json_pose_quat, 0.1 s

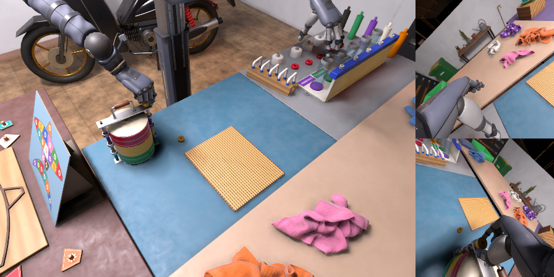R 392 -374 230, 0 0 -100, 78 62 0, 13, tips 17 27 125, 15 64 125, 7 45 69, -10 42 62, -22 41 56. L 630 126 393, 0 0 -100, -100 0 0, 96, tips 15 12 123, 21 -106 124, 4 -106 125, -13 -107 122, -28 -104 102. Base. Camera 1056 -576 818, -53 37 -76, 56 83 1
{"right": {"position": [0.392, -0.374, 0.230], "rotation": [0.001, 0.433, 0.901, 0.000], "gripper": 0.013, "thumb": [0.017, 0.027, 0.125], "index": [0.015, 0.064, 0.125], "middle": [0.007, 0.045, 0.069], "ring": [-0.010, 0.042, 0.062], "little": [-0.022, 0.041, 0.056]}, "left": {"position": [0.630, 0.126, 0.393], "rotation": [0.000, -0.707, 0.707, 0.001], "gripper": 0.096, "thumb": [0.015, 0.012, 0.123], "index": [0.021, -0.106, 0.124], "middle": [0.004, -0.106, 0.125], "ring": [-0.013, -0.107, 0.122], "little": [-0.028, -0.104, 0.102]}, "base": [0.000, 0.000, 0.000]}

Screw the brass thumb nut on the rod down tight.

{"right": {"position": [0.391, -0.373, 0.230], "rotation": [0.000, 0.433, 0.901, 0.000], "gripper": 0.018, "thumb": [0.017, 0.023, 0.124], "index": [0.014, 0.069, 0.125], "ring": [-0.010, 0.042, 0.061], "little": [-0.021, 0.041, 0.055]}}
